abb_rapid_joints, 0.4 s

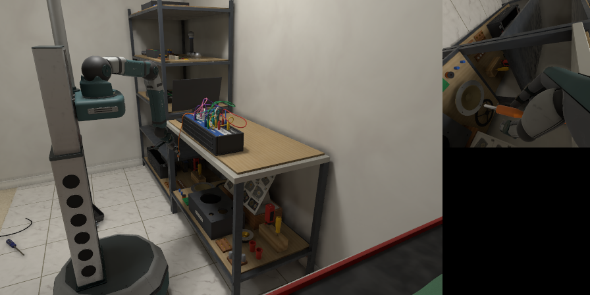R joints -41 89 87 -43 -50, 492 350 655, 55 -13 -82, 20 98 -3, 12, tips 15 28 125, 15 67 126, 6 43 74. Torso joints 734. Base. Camera -4 -1337 1339, 40 85 -35, 90 -43 0
MoveAbsJ [-40.7,88.7,86.7,-43.3,-50.3], vmax, fine, tool0;
g_MoveTo 12.0;
Set_thumb [15.0,27.9,124.6];
Set_index [15.2,66.5,125.7];
Set_middle [6.2,43.4,74.0];
Set_torso [734.4];
Set_base [0.0,0.0,0.0];

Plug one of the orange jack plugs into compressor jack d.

g_MoveTo 0.0;
Set_thumb [15.1,37.3,124.7];
Set_index [16.3,54.9,125.9];
Set_middle [5.8,43.0,73.4];
Set_base [-0.1,0.0,0.0];
